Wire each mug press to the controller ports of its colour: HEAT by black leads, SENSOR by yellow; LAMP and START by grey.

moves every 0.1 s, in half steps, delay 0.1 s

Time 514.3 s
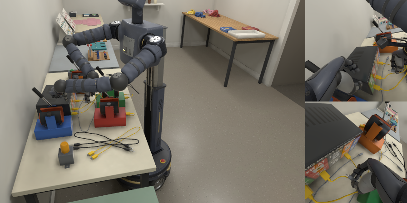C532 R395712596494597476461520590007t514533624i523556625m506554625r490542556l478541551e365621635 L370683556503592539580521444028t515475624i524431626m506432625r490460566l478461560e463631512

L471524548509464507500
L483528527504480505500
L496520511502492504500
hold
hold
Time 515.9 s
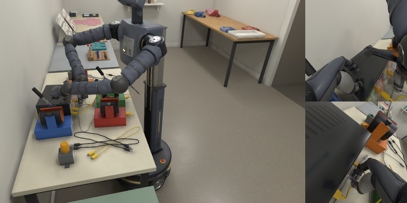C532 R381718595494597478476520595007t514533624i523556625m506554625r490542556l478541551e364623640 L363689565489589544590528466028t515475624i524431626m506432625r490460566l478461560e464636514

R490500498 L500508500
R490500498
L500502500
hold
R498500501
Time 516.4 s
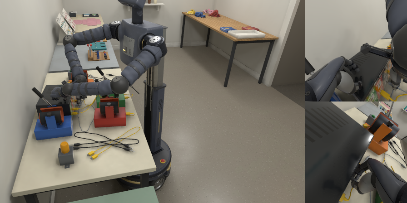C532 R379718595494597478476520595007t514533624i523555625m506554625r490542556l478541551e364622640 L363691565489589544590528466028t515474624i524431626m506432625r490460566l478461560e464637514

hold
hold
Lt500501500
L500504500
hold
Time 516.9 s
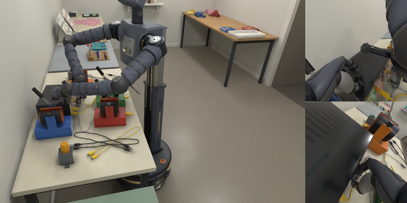C532 R379718595494597477476520595007t514533624i523555625m506554625r490542556l478541551e364622640 L363691565489589544590528466027t515474624i524431626m506432625r490460566l478461560e464637514

hold
R493500499t504523492i498489496m499489494r499501499 L500508500
R486500497500502500500t504524491i498488495m499488494 L500514500t500502500
R482500495t504525491 L501514502
R481502495498504501500 Lt499504501
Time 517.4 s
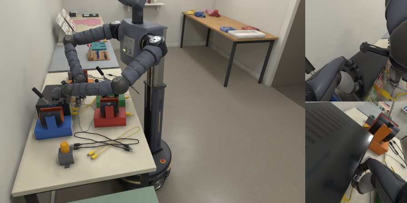C532 R378718595494597478476520595006t513533624i524555625m507554626r490543556l478541551e364622640 L364691565489589544590528466025t516472623i524431626m506432625r490460566l478461560e464637515

R482502495 L499512503t499506501
Lt499507502
Lt499508502
Lt499509502
Lt499510502
Lt499512502
R494500496t504520493i497490496m499490494
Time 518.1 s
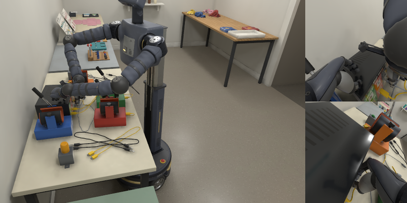C532 R376718595493597477478521595006t514534624i524555625m507554626r489543556l478541551e363622641 L363691565489589544590528466023t515470623i524431626m506432625r490460566l478461560e464637515

R494500496500498500500t502508498i499496499m499496498 L503506501t499513502
R497500497500496500500t500499500i500501500m500501500 L503500501t499514502
R498500496500496500500t500498500i501502500m500502500 Lt500515502
R500500496t500497500i500503500m500503500 Lt500513502
R503500497t500496500i500504500m500504500
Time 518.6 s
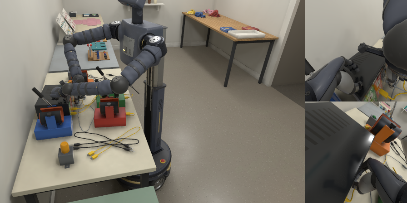C532 R376718595494597477476521595011t513531624i524558626m507557626r489543556l478541551e363622641 L363691565489589544590528466029t515476624i524431626m506432625r490460566l478461560e463637514

R506500498t501495500i500508500m500510500r500499502l500499501
R514502498502506499500t501498500i500508499m500509499r500498506l501498505 Lt499509501
R522504499501516497500i500505500m500505499r500499505l501499504
R531506502500526496500t501501500i499501500r500499503l500500505 Lt499508501
R538506501501532493500t501505500i499498500m500497500r500499506l501499505
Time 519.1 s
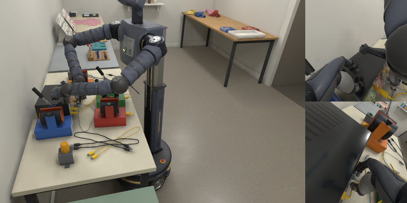C532 R379718594493597478484521596024t514528624i524567625m507566625r490541561l478540555e364623640 L363691565489589544590528466030t516476625i524431626m506432625r490460566l478461560e463637514

R533506501501536493500t501506500i500495500m500495500
R524504500501534493500 Lt498507500
R513504501499524494500t500504500i500496500m499494500l500500501
Rt500504500i500495500m499494500
R504500498t500504500i500495500m499494500 Lt498506500
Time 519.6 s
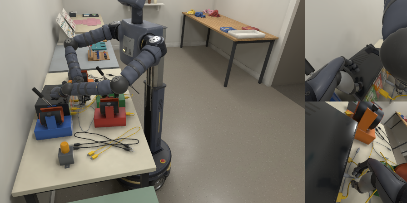C532 R384720595493598480511520597012t515534624i524561625m508562626r490540566l479539560e365627640 L363691565489589544590528466030t516477625i524431626m506432625r490460566l478461560e464637514

Rt500504500i500495500m499493499
R501500497t500504500i500495500m499493499 Lt498505500
R499500498t500504500i500495500m499493499 Lt498505501
R495500498t500505500i500494500m499493499 L504512498t498504501
R490498498t499506500i500494500m499492499 L504520498
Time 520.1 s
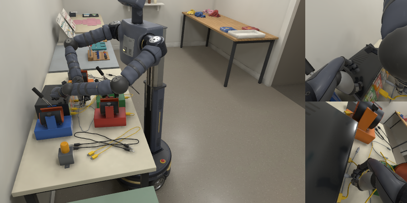C532 R384720595493598480511520597001t515538625i524554626m507556627r490540566l478539560e365627641 L363691565489589544590528466030t515476624i524431626m506432625r490460566l478461560e464637514

R486498497t500507500i499493499m499492499 L503520501
R483500496i499495498m500496498
R481500495t501513495i498492497m499492495r500500499l501501499
R479498496t502523492i496488496m498486493r500500497l501500497 L501518502
R476496495t503529488i495485494m498482491l501500497 Lt497509502
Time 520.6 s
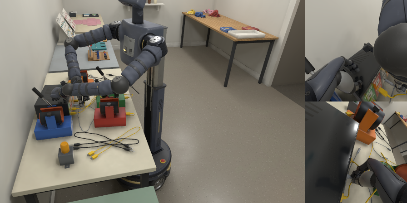C532 R383719594494598481511520597000t514541626i525551626m507553627r490540566l479539559e365627641 L363691565489589544590528466025t515472624i524431626m506432625r490460566l478461560e464637515

R476498495r500500497l501500497 Lt497511502
Rr500500497l501500497
R484498494 Lt498514502
R491498493r500500497l500500498 L500512500t499515502
R498498494r500501497l500500498 L502508499t499516502
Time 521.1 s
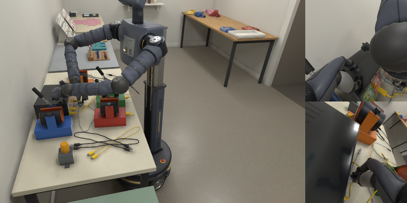C532 R381719595494598481511520597000t513544625i527548625m506552627r490540561l479539555e364627642 L363691565489589544590528466023t514470624i524431626m506432625r490460566l478461560e463637515

Rl500501498 Lt500517502
R498498496i493489495r500501497l500501498 L504508500t500517502
Rr500501498 Lt501517502
Ri494488495l500501499 Lt501517502
R500500496r500501499l500501499
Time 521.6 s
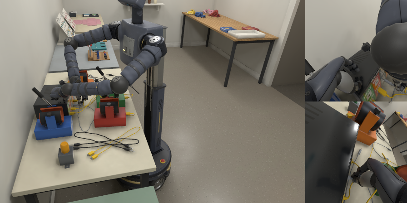C532 R381719595493598480511520597000t512544625i522549625m505552627r490541557l478540552e364626642 L363691565489589544590528466026t514473624i524431626m506432625r490460566l478461560e463637515

Ri497486494r500501499 L506510499t501517501
Rl500501499
Rr500501499
Ri495487494
hold
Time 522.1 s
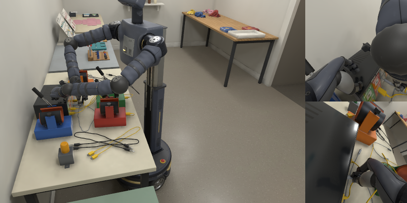C532 R381719595493598480511520597000t513544625i525549625m506552627r490542556l478542551e364627642 L363691565489589544590528466029t515476624i524431626m506432625r490460566l478461560e463637515

L506508499t500513501
L506502499
L506496499t499512501
L506492498t499509501
L504488498t499504501
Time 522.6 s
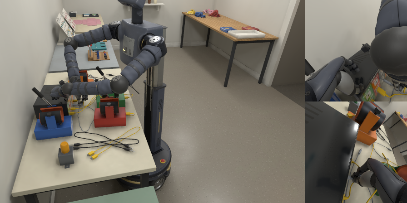C532 R381719594493598480511520597000t512544625i523549625m505552627r490543556l478542551e364626642 L363690566489589544590527466038t515484625i524431626m506432625r490460566l478461560e464636514

L500486500t499496500
L500488500t500489499
Lt500489499
hold
hold
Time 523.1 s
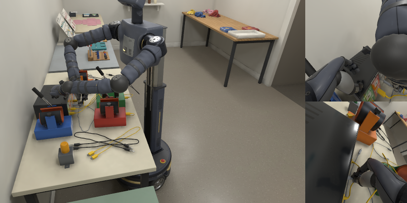C532 R381719594493598480511520597000t512544625i523549625m505552627r490543556l478542551e364626642 L364688565489589544590528466031t515477625i524431626m506432625r490460566l478461560e464634513

hold
R498500501
R497500503
R494498502
R489498500t504519493i498490496m500487493r499501500
R487500499t504517494i499491496m500488494
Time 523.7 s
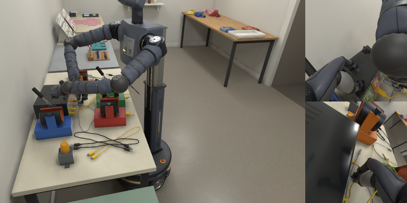C532 R380719595493598480511520597000t512544625i523549625m505552627r490543556l478542551e364626642 L364688565489589544590528466029t515475625i524431626m506432625r490460566l478461560e464634513

R481500497t504519493i498490496m499487493
R477500497501500502500t504522492i496490496m498485493
R474500496t504524490i495489495m498484491
R476500495t506527489i496488495m501484491
R479500496
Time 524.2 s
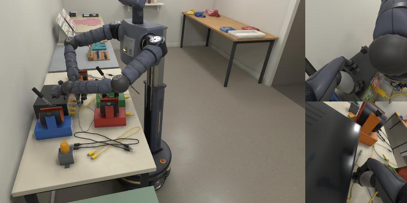C532 R379719595494598481511520597000t512544625i524548625m505552627r489543556l478542551e364626642 L364687565489589544590528466029t515475625i524431626m506432625r490460566l478461560e464634513

Rt505526489
R476500495i493489495
hold
hold
Ri496487494
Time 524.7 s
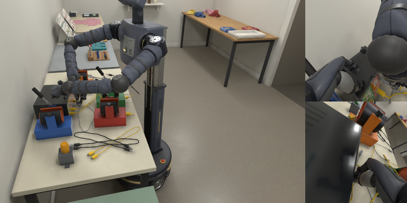C532 R378719595494598481511520597000t512545625i523549625m506552627r489543556l478542551e364626642 L364687565489589544590528466029t515475625i524431626m506432625r490460566l478461560e464634513

R485498496m499483491
hold
hold
Ri500486494
hold
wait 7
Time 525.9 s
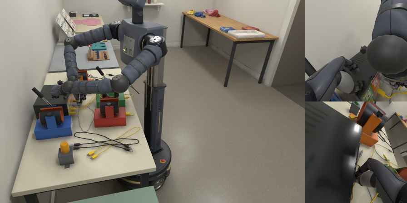C532 R378719595494598481511520597000t511545625i520549625m506552627r489543556l478542551e364626642 L364687565489589544590528466029t515475625i524431626m506432625r490460566l478461560e464634513

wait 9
R497498497
R506498499t506519492i500489495m500487493r500499501l500499501
R508500499t505503498i503500499m500499497r500500503l500500503
Rt503487499i503514500m500511498r500498508l501497506
R504496498t502482500i502517502m499513499r500498508l501498505
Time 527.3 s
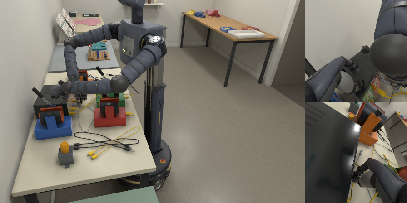C532 R379719595493598481511520597000t513546624i523549625m507555627r490543558l478541553e364626642 L363688565489589544590528466029t515475625i524431626m506432625r490460566l478461560e464634513

Rt502478500i501519500m500513499l501499503
Rt502484501i500508500m499509500r500499503l501500502
Rt500496500i499502499m499505499
Rt500502501i499498500l500500502
Rl500500502
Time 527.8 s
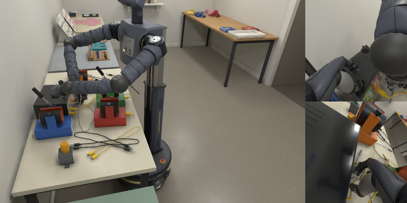C532 R379719595493598481511520597027t515525624i524567625m506569624r490540566l479539558e364626642 L363688565489589544590528466029t515475625i524431626m506432625r490460566l478461560e464634513

Ri500499500m500500501
Rt500501500m500499501
R501498502m500498501
hold
Rm500498500
hold
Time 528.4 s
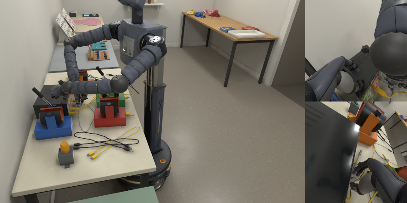C532 R379718595493598481511520597023t515528625i523566625m506566625r490540566l478539560e364626642 L364688565489589544590528466029t515475625i524431626m506432625r490460566l478461560e464634513

hold
R500480509497496499500t500497500i500503500m500502500 Lt500496499i499504499m500501500
R496458517494490496500m500503500e484464533 L502498499t501487497i499508498m500505499r500500498l501500498
R490434528491484493500i500502500 L517490495t500495499i499504499m500502500r499500500l501500500
R486418539487480490500m500501500 L537482486499502503500t501488496i499506498m500506498r500500498l500500498
R481406546486476489500 L562472473498504505500t499506502i501496501m500499501r500500501l500500501
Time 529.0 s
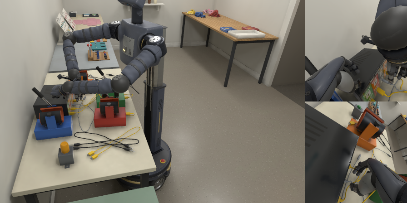C532 R378708599499597475503525597028t515525625i524568625m506569625r490540566l478539560e361619649 L366686564489589544590528466016t515467623i523437624m506435624r490460565l479461559e465634512

R475404548485474487500 L583462466499506507500i501496501m500498501
R467406549485474487500 L594456461499506507500
R461408550485474485500 L596454460499506507500r500500501
R455412552487472484500 L596452460497506508500
R449414553487472484500 L598454460497508508500
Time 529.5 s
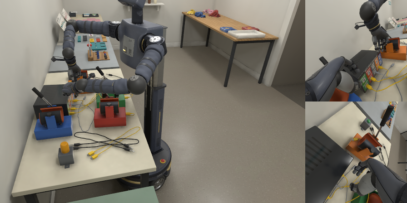C532 R369680614521590463482541590028t515525625i524568625m506569625r490540566l478539560e361603684 L391674553484589542585534460024t514473625i524434625m506434625r490460566l479461560e492626497

R443416551487472484500 L598454460499508507500
R441418550488472483500 L598456460501506506500
R441420550490470482500 L592458460501506506500
R442422547490470482500e520480535 L581462465499506507500
R443426544490474482500 L559472475
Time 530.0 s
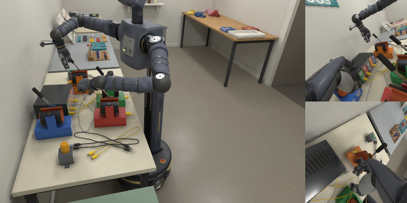C532 R356659626542582461469553579028t515525625i524568625m506569625r490540566l478539560e367599699 L414664544480589542581539456024t514473625i524434625m506434625r490460566l479461560e516622494

R449434539491476484500 L539482483501504502500
R463452529494482487500 L518492492
R476470519497488493500 L506498498500502500500
R488486507498494496500
R496496502
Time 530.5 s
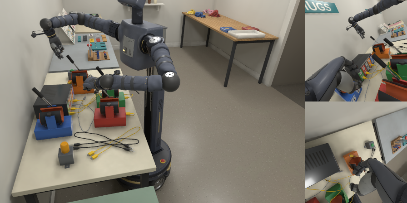C532 R346645634557574465463562569028t515525625i524568625m506569625r490540566l478539560e369596703 L421660541480589542579540454024t514473625i524434625m506434625r490460566l479461560e526620495

hold
hold
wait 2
R497502499
hold
R500500500
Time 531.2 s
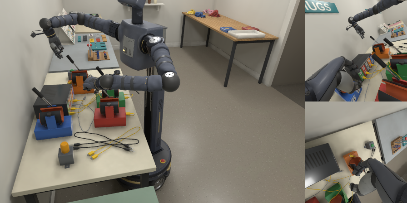C532 R345645634558574465463562569028t515525625i524568625m506569625r490540566l478539560e369596702 L421660541480589542579540454024t514473625i524434625m506434625r490460566l479461560e526620495

hold
L500500500
hold
B494500500
B483500500
B471500500
B460500500
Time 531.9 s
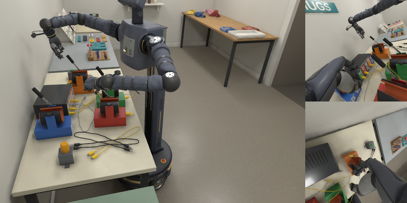C532 R347646635558574465463562570028t515525625i524568625m506569625r490540566l478539560e372596704 L422661542480589542579540454024t514473625i524434625m506434625r490460566l479461560e528620496

B450500500
B443500500
B438500500
B435500501
B435500501
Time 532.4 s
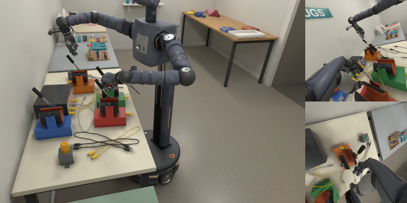C532 R369645653558574465463562569028t515525625i524568625m506569625r490540566l478539560e393596721 L445661559480589542579540454024t514473625i524434625m506434625r490460566l479461560e550620513

B437500500
B441500500
B447500500
B455500500
B465500500
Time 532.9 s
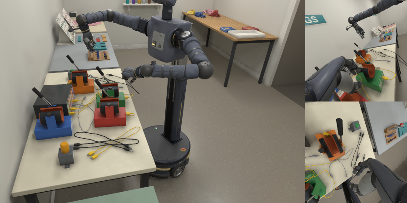C532 R396645673558574465463562569028t515525625i524568625m506569625r490540566l478539560e419596741 L471660580479589542579540454024t514473625i524434625m506434625r490460566l479461560e576620534

B476500500
B488500500
B497500497
B501500489
B501500478
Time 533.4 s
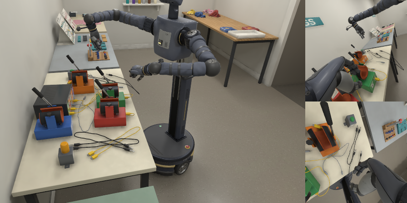C532 R405645681557574465463562569028t515525625i524568625m506569625r490540566l478539560e428596749 L480660587479589542579540454024t514473625i524434625m506434625r490460566l479461560e584620541

B500500467
R503498507 L501498506 B500500458
B500500450
R499500503 B500500442
L497500499 B500500435
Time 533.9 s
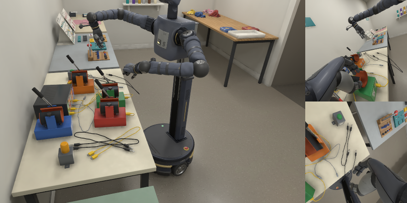C532 R406645699553574458472562574028t515525625i524568625m506569625r490540566l478539560e438596763 L468660597485589544573540444024t514473625i524434625m506434625r490460566l479461560e566620537

B500500429
R502500504 B500500425
B500500422
B500500420
B500500419
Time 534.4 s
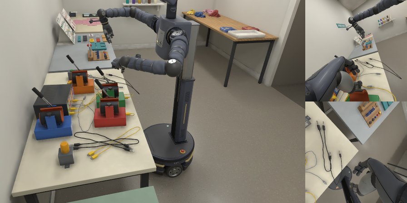C532 R417645736540574445493562578028t515525625i524568625m506569625r490540566l478539560e466597790 L450660621498589546555540427024t514473625i524434625m506434625r490460566l479461560e529620537

L500500500 B500500420
B500500422
B500500425
B500500430
B500500436
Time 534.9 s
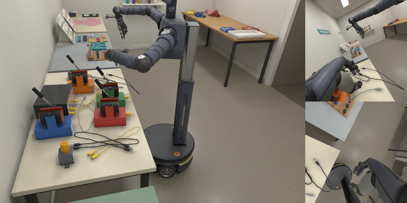C532 R441645772522574436516562577028t515525625i524568625m506569625r490540566l478539560e503597809 L438661652511589545531540414024t514473625i524434625m506434625r490460566l479461560e489620549

L501500497 B500500443
B500500451
R498500496 B500500460
B500500469
B500500479
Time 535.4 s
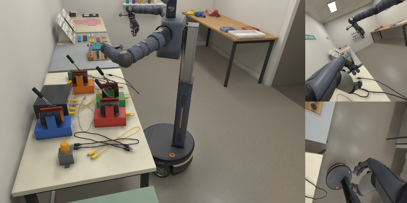C532 R462646792508574433531562572028t515525625i524568625m506569625r490540566l478539560e531597815 L436660674520589542513540409024t514473625i524434625m506434625r490460566l479461560e465620563

R499498498 L500500496 B500500489
R498498496
hold
hold
hold
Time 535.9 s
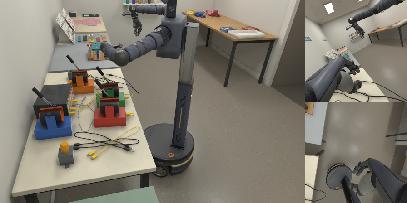C532 R467645794505574433534562571028t515525625i524568625m506569625r490540566l478539560e536596816 L436660679522589541509540409024t514473625i524434625m506434625r490460566l479461560e460620566

hold
L500518500496500502500
L500540500493500503500
L500564500486500504500
L501580502483498505500
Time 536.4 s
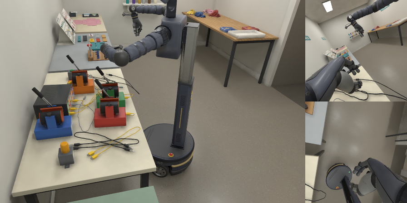C532 R467645794506574433534562571028t515525625i524568625m506569625r490540566l478539560e536596816 L436665678521590539509537408024t514473625i524434625m506434625r490460566l479461560e460621567

L501594502482498508500
L501600502480500509500
L501602502477500508500
L501602502477500508500
L500594500482500508500
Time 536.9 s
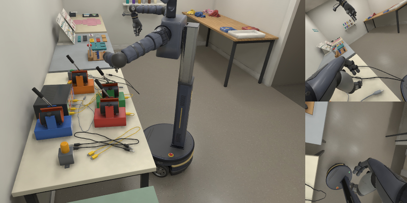C532 R467645794506574433534562571028t515525625i524568625m506569625r490540566l478539560e536596816 L436693678515597520508519402024t514473625i524434625m506434625r490460566l479461560e454627575

L500582500483498507500
L500560500487498506500
L500538500491500504500
L502518499
hold
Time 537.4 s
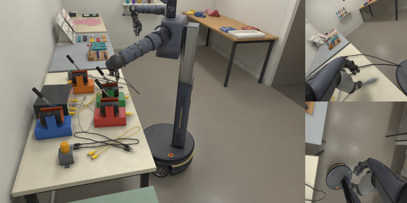C532 R467645794506574433534562571028t515525625i524568625m506569625r490540566l478539560e536596816 L436710678510599508508507401024t514473625i524434625m506434625r490460566l479461560e452631581

hold
hold
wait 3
L498498501
hold
hold
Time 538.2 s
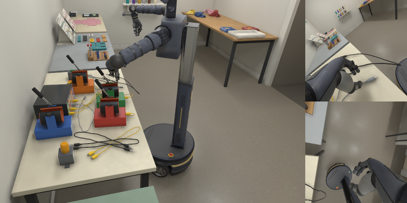C532 R467645794506574433534562571028t515525625i524568625m506569625r490540566l478539560e536596816 L436710678510599508508507401024t514473625i524434625m506434625r490460566l479461560e452631581

hold
L517516499500502500500
L530534498500506500500
L534544498500508500500e501518508
L528546499500508500500e500518511
L517540499500506500500
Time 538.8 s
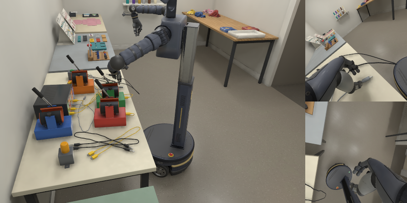C532 R467645794506574433534562571028t515525625i524568625m506569625r490540566l478539560e536597816 L441716678510599507504507400024t514473625i524434625m506434625r490460566l479461560e452634582

L506534499
L500526500
L500520500t501493499i500504500m500504500
L500512500i500505500m500505500
L500506500i500505500m500505500
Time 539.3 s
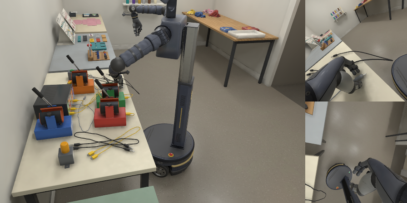C532 R467645794506574433534562571028t515525625i524568625m506569625r490540566l478539560e536597816 L443724678510599507501507400022t515472625i524434625m506434625r490460566l479461560e453638584

Lt500496500i500505500m500505500
Lt500497500i500505500m500505500
Lt500497500i500505500m500505500
Lt500501500m500501500
Lt500493498i499503499m500503498r500500499l500500499
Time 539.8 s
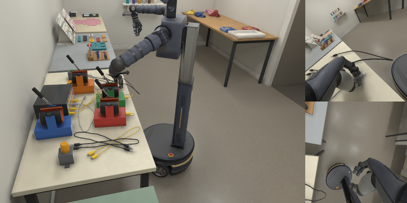C532 R467645794506574433534562571028t515525625i524568625m506569625r490540566l478539560e536597816 L442725678510599507501507400010t515467624i524442626m507442626r490460566l479461560e452638584

Lt501485495i498506498m499506497r500500497l500500497
Lt502479492i498508496m499508495l501500497
Lm499508496r500500497
Lt502481493i499509496m500509496r500500497l501499498
Ll500500498
